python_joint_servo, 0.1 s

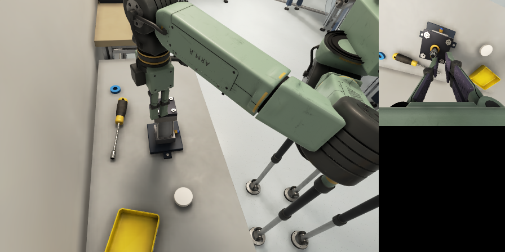R joints -73 110 76 104 67 98 110, 666 133 165, 0 0 -100, -58 82 0, 16. Torso joints 602. Base. Camera 575 513 584, 1 -63 -78, -99 -11 8
arm.servo_j([-1.273, 1.915, 1.333, 1.818, 1.172, 1.702, 1.914])
arm.gripper.move(0.016)
torso.move(0.602)
base.move(0.000, 0.000, 0.000)

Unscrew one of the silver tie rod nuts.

arm.servo_j([-1.253, 1.848, 1.286, 1.818, 1.222, 1.767, 2.378])
arm.gripper.move(0.015)
